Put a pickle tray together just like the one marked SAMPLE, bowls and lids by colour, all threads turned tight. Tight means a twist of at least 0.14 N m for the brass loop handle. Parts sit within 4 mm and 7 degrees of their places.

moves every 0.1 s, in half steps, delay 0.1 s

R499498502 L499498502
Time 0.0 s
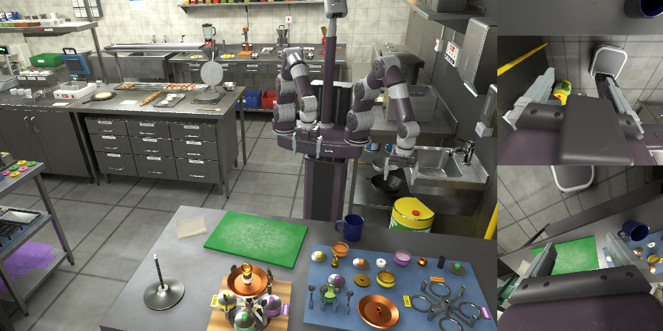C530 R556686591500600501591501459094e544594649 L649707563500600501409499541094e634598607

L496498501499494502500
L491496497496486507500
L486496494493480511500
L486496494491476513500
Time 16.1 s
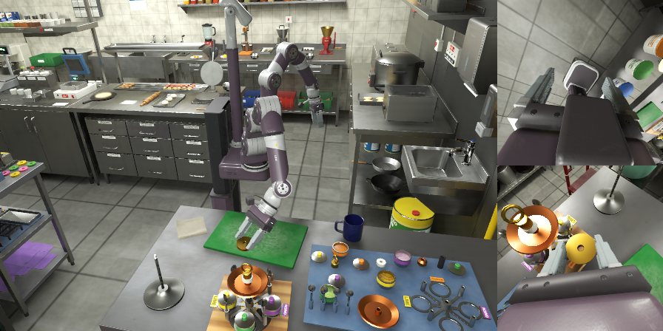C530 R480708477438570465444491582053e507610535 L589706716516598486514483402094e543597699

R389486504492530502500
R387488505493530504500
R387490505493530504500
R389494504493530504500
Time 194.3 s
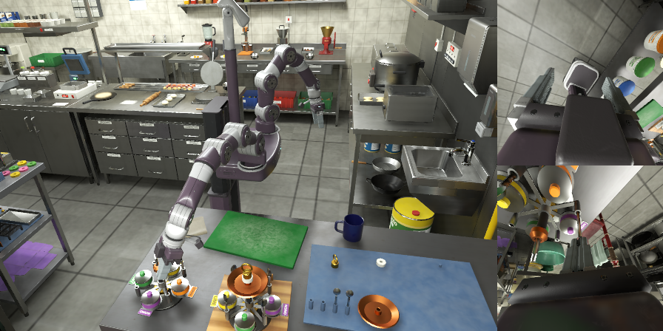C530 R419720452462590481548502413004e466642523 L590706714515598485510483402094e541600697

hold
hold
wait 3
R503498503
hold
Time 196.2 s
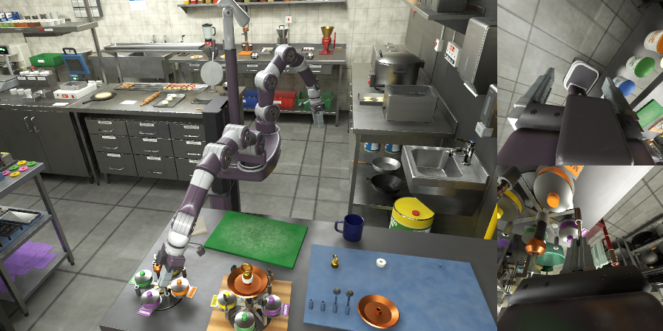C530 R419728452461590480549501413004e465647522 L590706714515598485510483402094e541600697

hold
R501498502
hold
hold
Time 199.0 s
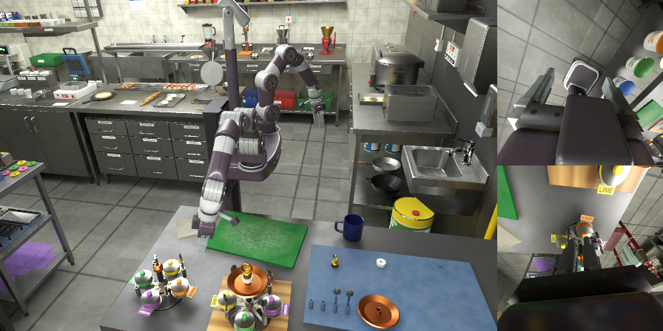C530 R453707470473596497510500401015e484621532 L592706714516598485510483402094e545600696

B536500500
B544500501
B551500501
B558500500
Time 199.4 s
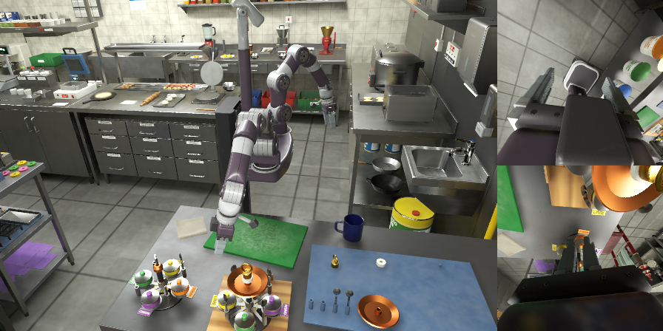C530 R472707466472596497510500401015e502621528 L611706709515598485510483402094e562600692

B563500500
B566501501
B568501501
B570500501
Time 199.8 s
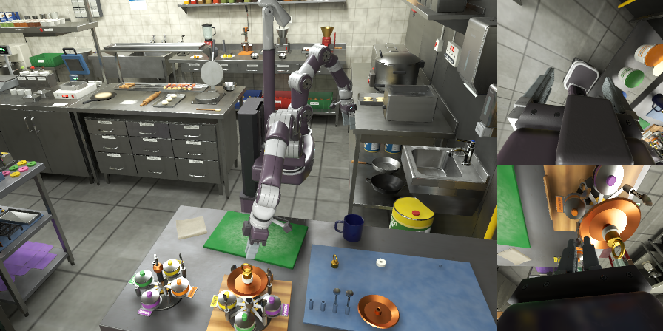C530 R500708459472596497510500401015e529621521 L638706703515598485511483402094e589600686

B570500500
B568500500
B565500501
B561501501
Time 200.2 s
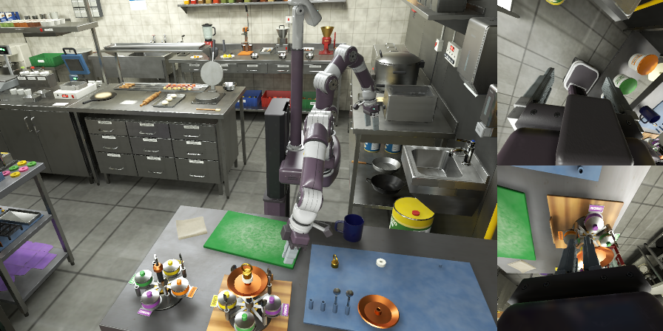C530 R529707452472596497511500401015e558621515 L668707696515598485511483402094e618600679

B556501500
B549500500
B542500501
B534500501
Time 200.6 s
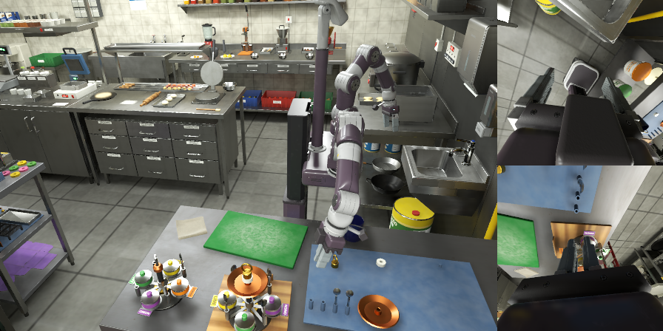C530 R551707447472596497511500401015e580621510 L689707692515598485511483402094e639600675

B525500500
B515500500
B507500500
hold
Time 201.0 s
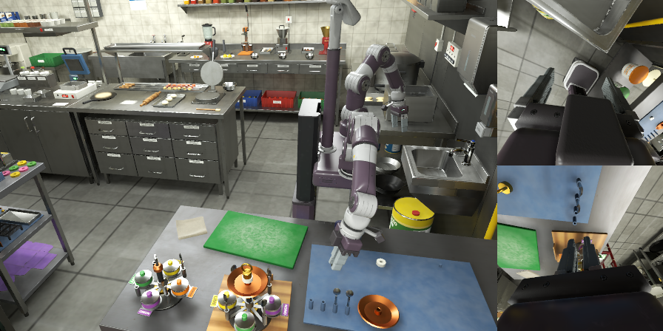C530 R558707446472596497511500401015e587621508 L696707690515598485511483402094e646600673

hold
hold
hold
hold
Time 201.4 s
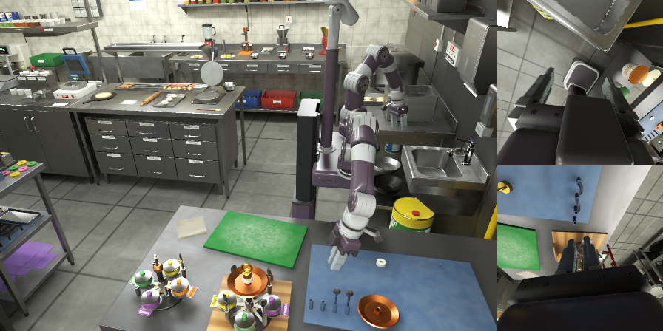C530 R558707446472596497511500401015e587621508 L695706690515598485511483402094e647600673

R507514502500500500540
R513534502500500500540
R521558502500500500540
R525572501500502500512
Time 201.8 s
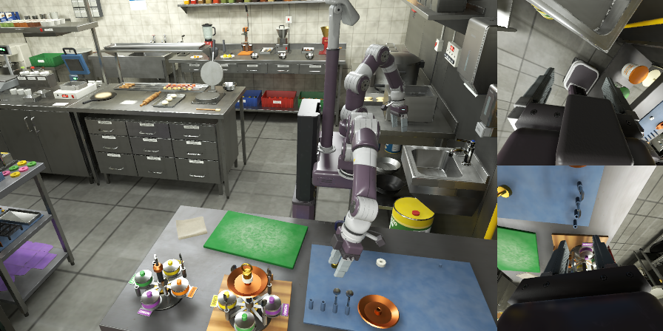C530 R560715446472596497511500401055e588624506 L695706690515598485511483402094e647600673

R525570501
R521554502
R511528503
hold
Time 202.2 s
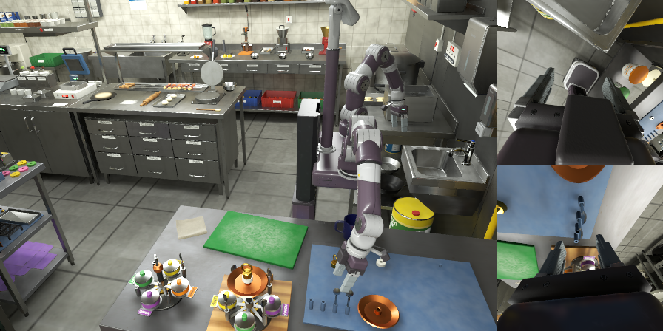C530 R564727446472596498510501400057e589630503 L696706690515598485511483402094e647600673

hold
hold
R501498502
R496504499500500500476
R489516497
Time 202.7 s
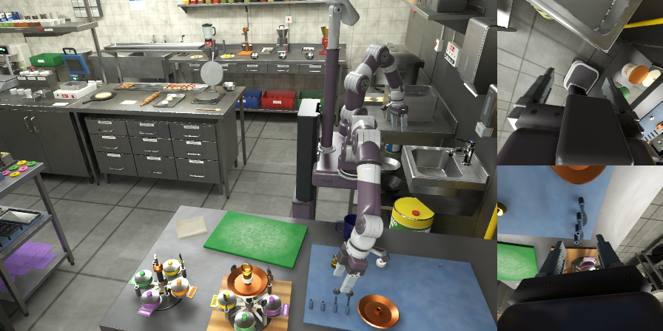C530 R564727446472596497510500400057e589631503 L696706690515598485511483402094e647600673

R482528497
R482538495499500498500
R487538498
R494528500
